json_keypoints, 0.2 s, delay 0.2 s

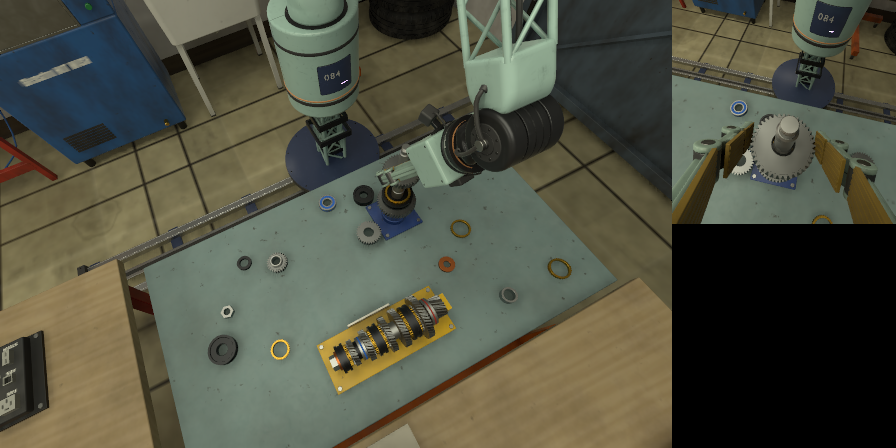R 654 -76 986, -54 -5 -84, -9 100 0, 91. Camera 1006 -376 1618, -42 14 -90, 45 89 -7
{"arm": {"points": [718.6, -70.3, 1086.9, 659.2, -131.3, 985.9, 649.4, -21.0, 985.8]}}

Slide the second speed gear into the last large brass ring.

{"arm": {"points": [718.0, -70.0, 1037.9, 658.9, -125.7, 936.4, 650.0, -26.0, 936.2]}}
